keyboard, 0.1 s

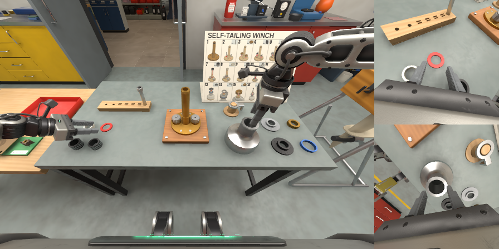R 234 313 301, 0 100 0, 34 0 94, 49. L -415 426 342, 53 67 52, 70 0 -71, 49. Base. Head 0 50. Camera 469, 0 77 64, 100 0 0

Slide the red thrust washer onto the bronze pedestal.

L> d1 f1
